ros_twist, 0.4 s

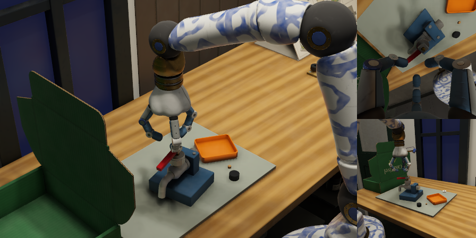R 497 14 179, -1 -1 -100, -97 -26 1, 39, tips 0 -28 133, 23 13 133, -23 14 133. Base. Camera -108 898 957, 46 -69 -56, -84 -55 -1

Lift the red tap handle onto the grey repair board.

twist: {linear: {x: 0.001, y: 0.002, z: -0.037}, angular: {x: -0.02, y: 0.00, z: -0.56}}
gripper: {position: 0.038}
thumb: {thumb_x: 0.000, thumb_y: 0.000, thumb_z: 0.000}
index: {index_x: 0.000, index_y: 0.000, index_z: 0.000}
middle: {middle_x: 0.000, middle_y: 0.000, middle_z: 0.000}
cmd_vel: {linear: {x: 0.000, y: 0.000}, angular: {z: 0.000}}
